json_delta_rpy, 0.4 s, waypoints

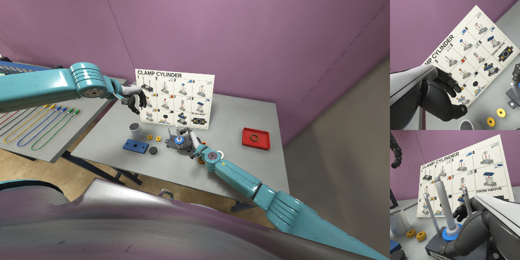R 425 183 56, 1 87 -50, 98 9 18, 63, tips 15 8 125, 21 85 125, 4 87 125. L 432 344 237, 0 0 -100, -100 0 0, 27, tips 15 -26 124, 24 -68 125, 6 -68 126. Base. Head 14 54. Camera 102 18 634, 57 14 -81, 25 -97 0

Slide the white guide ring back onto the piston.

{"right": {"position": {"x": -0.2, "y": -19.6, "z": 2.0}, "grip": 0.66, "thumb": {"thumb_x": 0.0, "thumb_y": -0.6, "thumb_z": 0.0}, "index": {"index_x": 0.0, "index_y": 0.4, "index_z": 0.0}, "middle": {"middle_x": 0.0, "middle_y": -0.7, "middle_z": 0.3}}, "left": {"grip": 0.29, "thumb": {"thumb_x": -0.1, "thumb_y": -0.1, "thumb_z": 0.0}, "middle": {"middle_x": 0.0, "middle_y": -0.7, "middle_z": 0.0}}}
